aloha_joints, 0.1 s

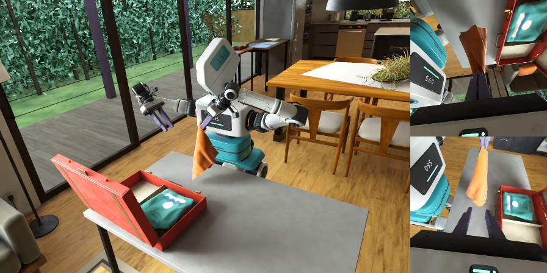R joints 115 65 -81 108 -41 85 -37, 365 -158 1067, -2 67 -75, 100 2 -1, 40. L joints 132 51 -90 108 -37 74 -23, 347 63 1112, 2 -64 -77, 100 4 0, 2. Torso joints 227. Base. Camera 1317 820 1672, -71 -55 -45, -58 81 -7
[2.304, 0.892, -1.578, 1.890, -0.654, 1.293, -0.403, 0.02, 2.015, 1.142, -1.407, 1.878, -0.711, 1.479, -0.653, 0.32, 0.227, 0.000, 0.000, 0.000]

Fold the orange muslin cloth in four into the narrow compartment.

[2.351, 0.812, -1.575, 1.805, -0.656, 1.394, -0.379, 0.02, 1.951, 1.214, -1.401, 1.912, -0.678, 1.412, -0.726, 0.32, 0.227, 0.000, 0.000, 0.000]
